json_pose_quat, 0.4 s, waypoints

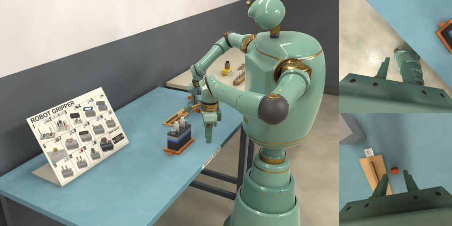R 299 -404 47, -1 -1 -100, -83 56 0, 42. L 376 244 185, 1 0 -100, -11 -99 0, 32. Base. Camera 644 1450 845, -9 -91 -41, -99 10 -2
{"right": {"position": [0.299, -0.404, 0.047], "rotation": [0.005, 0.471, -0.882, 0.002], "gripper": 0.042}, "left": {"position": [0.376, 0.244, 0.185], "rotation": [0.001, -0.998, 0.057, -0.004], "gripper": 0.032}, "base": [0.000, 0.000, 0.000]}

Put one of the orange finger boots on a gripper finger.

{"right": {"position": [0.299, -0.407, 0.017]}, "left": {"position": [0.377, 0.244, 0.185]}}
